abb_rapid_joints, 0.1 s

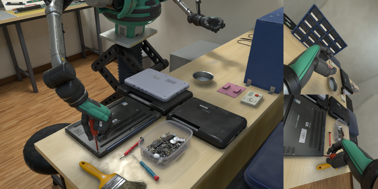R joints 3 106 -43 65 -17 59 67, 320 -675 88, -3 -21 -98, 63 76 -19, 10, tips 16 33 124, 24 59 125, 6 57 125, -10 44 56, -22 42 51. L joints -66 59 31 137 41 22 94, 363 211 207, 37 -93 -2, -93 -36 -3, 42, tips 15 -18 124, 23 -75 126, 6 -75 125, -10 -40 66, -21 -39 60. Torso joints 229. Base. Camera 765 -1092 584, -47 72 -51, 84 54 -2
T_ROB_R: MoveAbsJ [2.8,106.4,-42.7,64.6,-17.1,58.7,66.8], vmax, fine, tool0;
T_ROB_R: g_MoveTo 9.6;
T_ROB_R: Set_thumb [15.8,33.2,124.1];
T_ROB_R: Set_index [24.3,58.7,125.3];
T_ROB_R: Set_middle [5.9,56.9,124.6];
T_ROB_R: Set_ring [-9.9,43.6,55.9];
T_ROB_R: Set_little [-21.6,42.3,50.5];
T_ROB_L: MoveAbsJ [-66.1,58.7,31.1,137.4,41.3,22.3,94.5], vmax, fine, tool0;
T_ROB_L: g_MoveTo 41.8;
T_ROB_L: Set_thumb [14.5,-18.1,124.5];
T_ROB_L: Set_index [23.2,-74.8,125.6];
T_ROB_L: Set_middle [5.9,-74.9,125.4];
T_ROB_L: Set_ring [-10.2,-40.4,66.1];
T_ROB_L: Set_little [-21.4,-38.8,59.6];
Set_torso [228.7];
Set_base [0.0,0.0,0.0];

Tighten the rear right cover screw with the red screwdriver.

T_ROB_R: MoveAbsJ [2.5,106.4,-42.0,64.8,-17.4,58.6,67.3], vmax, fine, tool0;
T_ROB_R: g_MoveTo 0.6;
T_ROB_R: Set_thumb [17.9,50.2,118.2];
T_ROB_R: Set_index [22.1,48.6,121.7];
T_ROB_R: Set_middle [5.8,52.1,122.5];
T_ROB_R: Set_ring [-9.9,43.6,55.7];
T_ROB_R: Set_little [-21.2,42.4,50.5];
T_ROB_L: g_MoveTo 42.0;
T_ROB_L: Set_thumb [14.6,-18.2,124.5];
T_ROB_L: Set_index [23.2,-74.9,125.5];
T_ROB_L: Set_middle [5.9,-75.0,125.4];
T_ROB_L: Set_ring [-10.2,-40.5,65.6];
T_ROB_L: Set_little [-21.1,-38.8,59.6];
